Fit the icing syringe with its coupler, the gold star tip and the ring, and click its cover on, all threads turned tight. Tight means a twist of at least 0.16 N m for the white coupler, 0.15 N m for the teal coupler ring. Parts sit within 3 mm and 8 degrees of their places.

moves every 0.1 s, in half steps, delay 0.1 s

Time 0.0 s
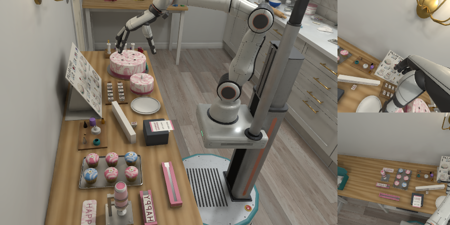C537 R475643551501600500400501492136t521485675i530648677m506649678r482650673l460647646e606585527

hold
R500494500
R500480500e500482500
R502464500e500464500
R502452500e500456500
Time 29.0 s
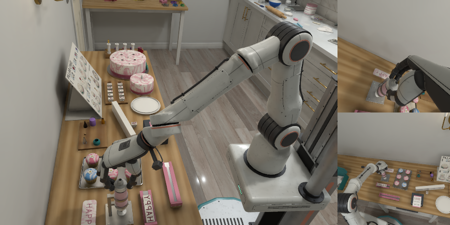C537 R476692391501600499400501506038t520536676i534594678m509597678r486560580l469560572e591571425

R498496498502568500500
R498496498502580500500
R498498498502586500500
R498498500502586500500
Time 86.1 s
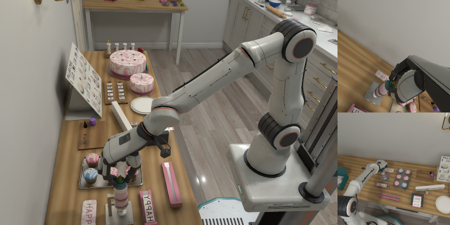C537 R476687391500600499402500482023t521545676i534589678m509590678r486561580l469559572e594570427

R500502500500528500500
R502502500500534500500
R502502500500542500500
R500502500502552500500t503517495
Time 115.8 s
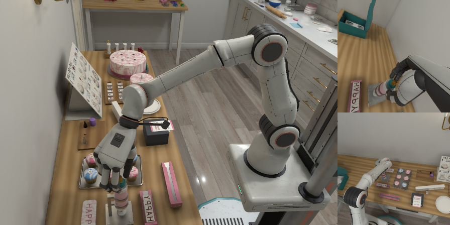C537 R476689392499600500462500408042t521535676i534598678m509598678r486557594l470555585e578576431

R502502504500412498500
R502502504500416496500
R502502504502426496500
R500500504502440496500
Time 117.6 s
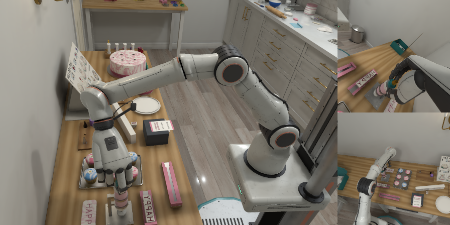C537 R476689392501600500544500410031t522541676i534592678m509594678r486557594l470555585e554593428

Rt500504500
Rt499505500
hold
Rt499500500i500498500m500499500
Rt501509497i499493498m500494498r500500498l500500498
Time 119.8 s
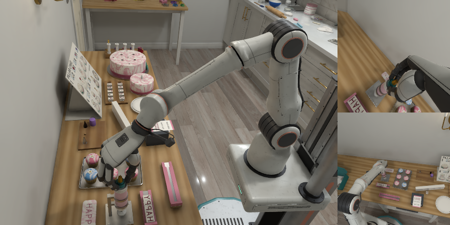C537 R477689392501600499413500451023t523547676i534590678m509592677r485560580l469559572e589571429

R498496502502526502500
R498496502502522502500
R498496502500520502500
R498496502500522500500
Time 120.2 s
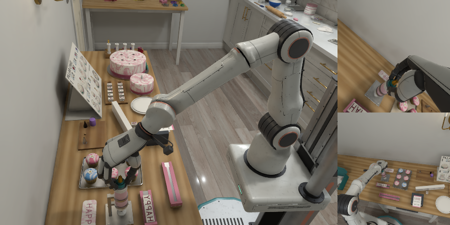C537 R477689391500600499405500469023t522546676i534590678m509591677r486561579l469559572e592570428

R498496502502522500500
R498496502502522500500
R498496502502524500500
R498496502502526500500
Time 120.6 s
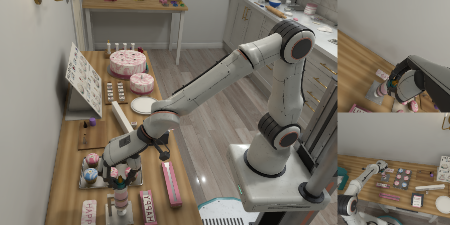C537 R477689391501600499401500484023t521546676i534589678m509592678r486561579l469559572e593570427

R498496502502530500500
R498496502502538500500t503528490
R498498502502550500500
R498498502502566500500
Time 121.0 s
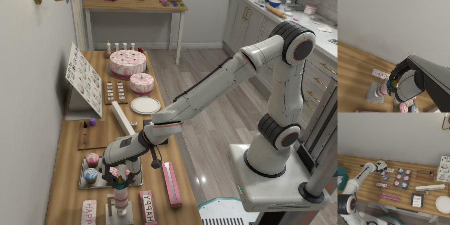C537 R477689391501600499401501513023t520546676i534589678m509592678r486561579l469559572e593570425

R498498504502578500500
R496498504502586500500
R496498504502590498500
R498498504502590498500
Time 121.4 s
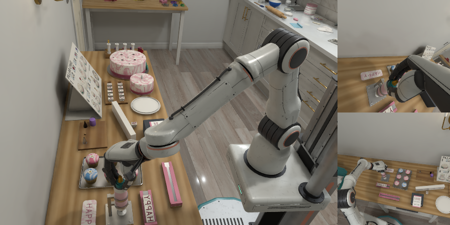C537 R476689390499600499420500560023t520546676i534589678m509592677r486561579l469559572e586574418

R498498504502590498500t505528490
R497498506500592496500
R499498506500592496500
R499498506500590496500
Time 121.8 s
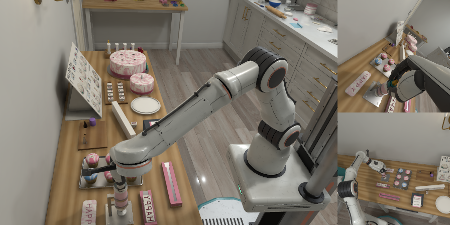C537 R475689390499600500485500599023t520546676i534588678m509592677r486561579l469559572e572583407

R499498506498592498500
R501498506498592498500
R501498506498592498500
R501498506498592498500
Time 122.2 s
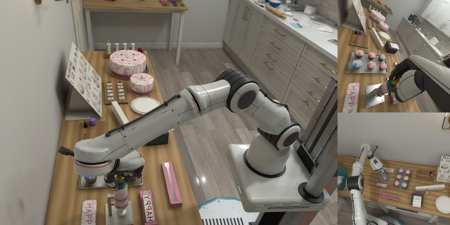C537 R475689391499600501551499586023t520546676i534588678m509592677r486561579l469559572e556598403

R503500506496584498500
R504500504496568500500t509528490i498490497m499487495
R506500501496546500500
Rt514528490
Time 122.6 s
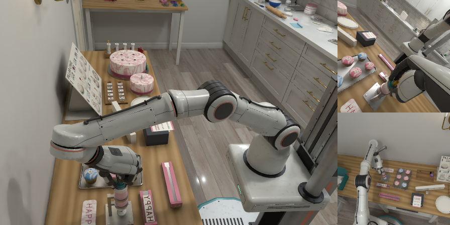C537 R474689392500600502589500546022t515547676i534586677m509593677r486561579l469559572e545611406

R504498498498508500500
Rt515529490
hold
Rt508515496i498495498m500493498
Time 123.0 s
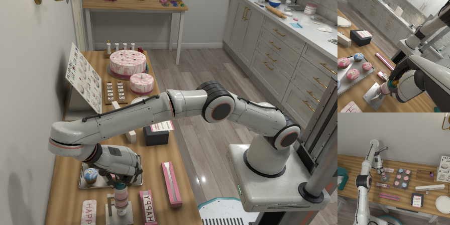C537 R474689392500600501591500541022t515547676i534586677m509593677r486561579l469559572e544612407

Rt499500500i500499500m500499500
Rt499499500i500501500m500501500
Rt500499500i500502500m500502500
Rt501499500i500502500m500502500
Rt501498500i500502500m500503500
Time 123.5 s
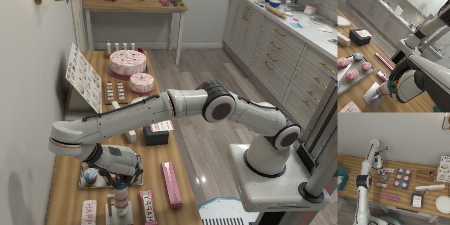C537 R475689391500600501591500541026t514544676i535589678m509595677r486561579l469559572e544612407

Ri500502500m500501500
Rm500499500
Rm500497500
Rm500496500
hold
Rr501500500l499500500
Rm500497499
hold
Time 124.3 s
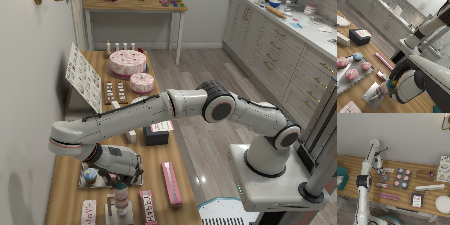C537 R475689391500600501592500540029t515543676i535591678m509594678r487561579l468559572e543612407

Rm500497499
R502486504t501495500i500503500m500499499r499499502l502499503
R499462508t504495500i499503500r500495505l502497504
R489456533500492500500t505496500i499503500m500502500r499497508l502497508
R471472574502482500500i499502500r500499505l500499505
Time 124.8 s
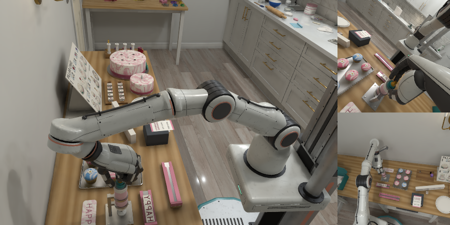C537 R475686392500600501592500540033t516539676i535593678m509593677r486559582l469558574e544612408

R461490601504468500500t503499501m500502501r500500504l500499504
R456498609506454503500r500500503l500500502
R456500609508446503500l501500502
R457504607510446503500r500500503l501500502
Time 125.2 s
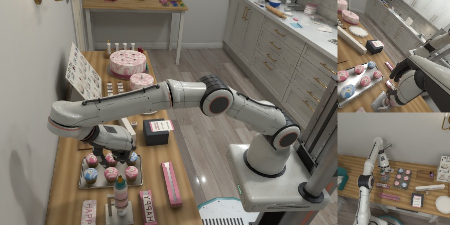C537 R467682411499600502580499561037t521537677i534595678m509595678r486557588l469555580e543609413

R457506605512446503500r500500503l501500503
R455508606512444503500r500500503
R457510605510444501500r500500503l500500502
R457512607510444501500
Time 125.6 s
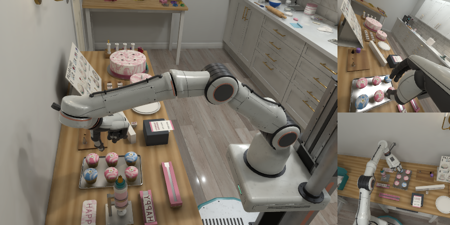C537 R457684434497600508548495587037t521537677i534595678m509595678r486557592l470555584e547602419

R457514605512446501500
R457514603512446501500
R457516603512444501500
R457518603512444499500
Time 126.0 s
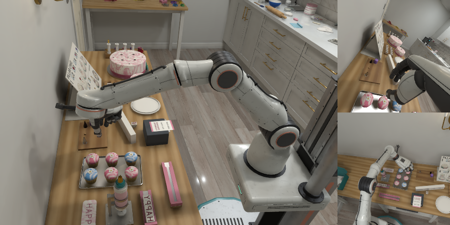C537 R448687455496599512513489599037t521537677i534595678m509595678r486557594l470555584e551596427

R459522603512446499500
R459526603512446499500
R457528603512446497500
R457532601512446497500
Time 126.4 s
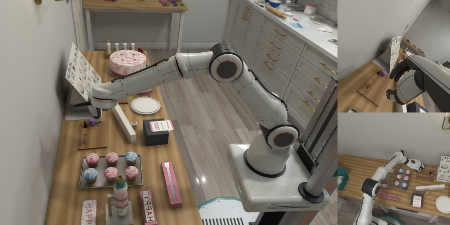C537 R437692481493598517466481592037t521537677i534595678m509595678r486557594l470555584e553594436

R459538599514446497500
R462546595514446497500
R464554587512450495500
R469566580510456495500
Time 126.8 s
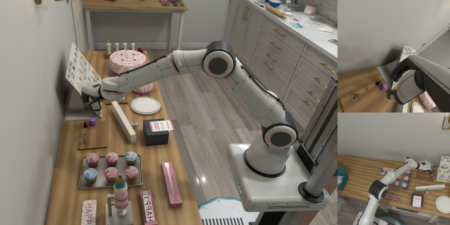C537 R428700500491597522435477573037t521537677i534595678m509595678r486557594l470555584e550598448

R475566558508468499500
R487560533504484502500
R495538512502494504500
R498516502
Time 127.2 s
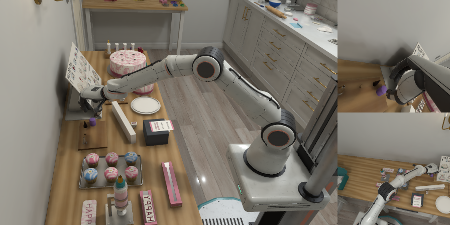C537 R422714515489596526416477550037t521537677i534595678m509595678r486557594l470555584e545608458

hold
R500498498
hold
hold
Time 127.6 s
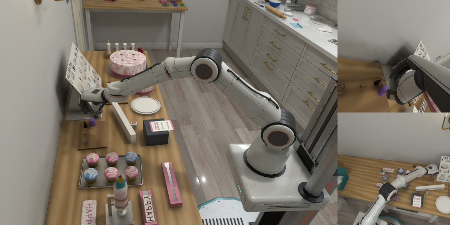C537 R422718516487596526416476548037t521537677i534595678m509595678r486557594l470555584e545610459

hold
hold
hold
R502496496
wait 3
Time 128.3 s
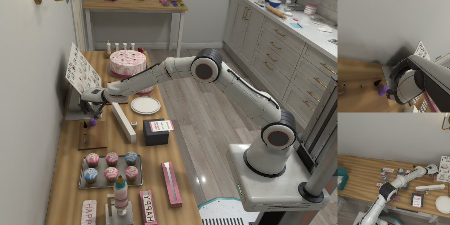C537 R422717516487596526416475548037t521537677i534595678m509595678r486557594l470555584e545609458

R506522497
R508546495
R506554497
R502544498
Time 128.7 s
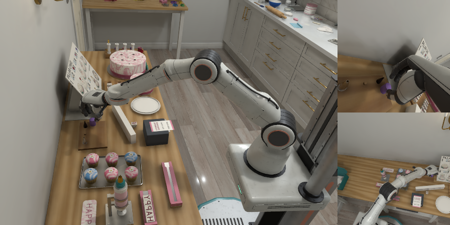C537 R422723515487596526416476548037t521537677i534595678m509595678r486557594l470555584e544611459

R502522500
hold
hold
R502500498
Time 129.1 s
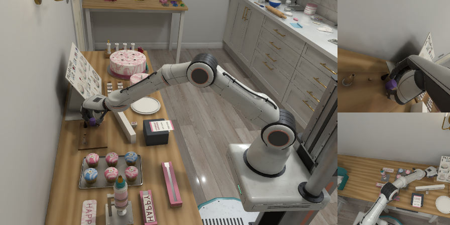C537 R423729515487596526416476548037t521537677i534595678m509595678r486557594l470555584e542615459

hold
hold
Rt501504500i500499501m500497500
R502498498t500506500i500496501m500495500
Rt500506500i500496500m500495500
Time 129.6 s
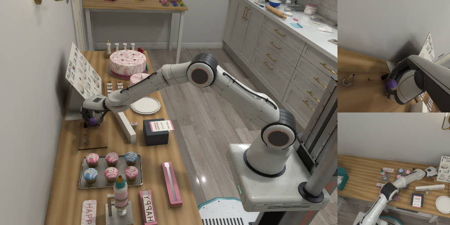C537 R423729515487596526416476548036t521538677i534595678m509595678r486557594l470555584e542615459

R502496498t500506500i500493500m500495500
Rt500501500i500493500m500499500
Ri500494500
Rt500506498i500498499m500497499
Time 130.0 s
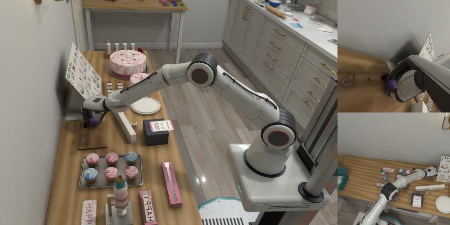C537 R423729515487596526416476548026t521543677i534589679m509590679r486557594l470555584e542614459

Rt501514496i499496498m500494498r500501497l501500498
Rt502518495i499495497m500493497r500500496l501501496
Rt502516496i499494498r500500496
Ri499493498m499493497r499500496l501501496
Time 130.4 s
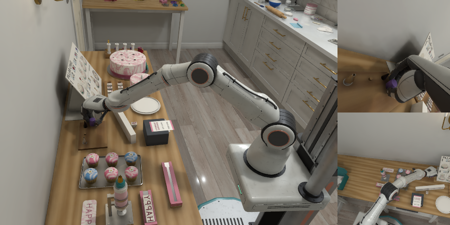C537 R423729515487596526416476548024t521544677i534588678m509590678r486557593l470556583e542614459

Rt501515496r499500496l501501497
Rr500500496l501501497
Rt501516496m500493498r500501496l500501497
Rr500501496l500500497
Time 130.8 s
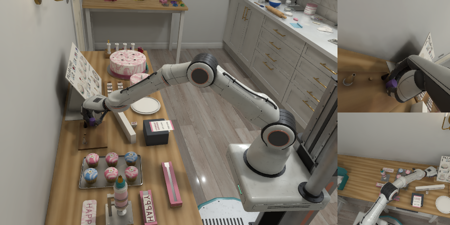C537 R423729515487596526416476548023t522545677i534588678m509589677r486557587l470557578e542614459

Ri498492498r500501496l500501497
Rt501516495m500492497r500501496l500501497
Rt501517495l500501497
Rr499502498l500501498
